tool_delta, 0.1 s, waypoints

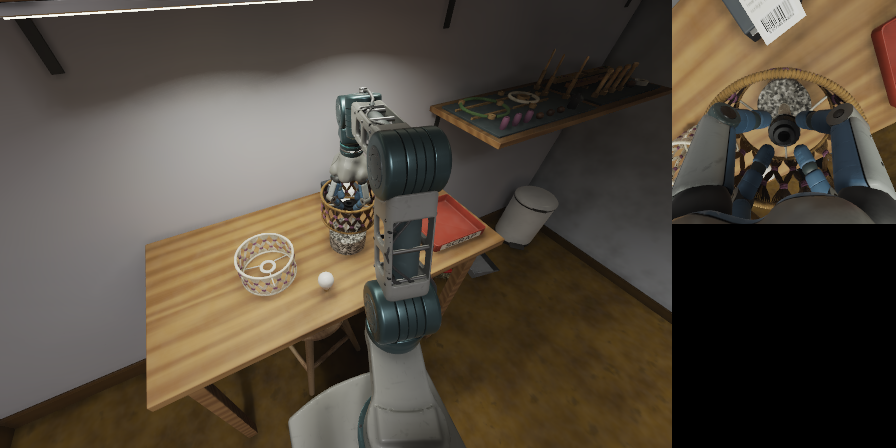R 38 517 615, 0 100 0, 62 0 -78, 48, tips 0 -34 157, 33 0 157, 0 32 157, -32 0 156. Base. Head -18 45. Camera 698, 0 71 71, 100 0 0

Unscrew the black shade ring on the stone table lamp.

R500500508501500499501t500501500i502500501m500503501r496500502 E499499
